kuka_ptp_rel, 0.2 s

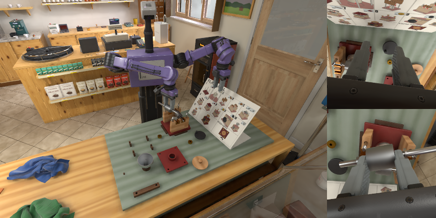R joints 118 4 72 80 91 97 94, 479 61 226, 0 0 -100, -82 -57 0, 42. L joints 150 59 43 96 -22 -118 -10, 481 361 323, 0 0 -100, 97 25 0, 38. Torso joints 792. Base. Camera 1300 -119 816, -79 14 -59, 18 98 -1

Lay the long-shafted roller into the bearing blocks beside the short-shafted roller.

R: PTP_REL {A1 -2.18, A2 -2.57, A3 -0.88, A4 0.95, A5 -0.07, A6 -3.84, A7 14.42}
R: GRIP(31.5)
L: PTP_REL {A1 -0.22, A2 -0.16, A3 0.05, A4 -0.11, A5 -0.07, A6 0.17, A7 -0.08}
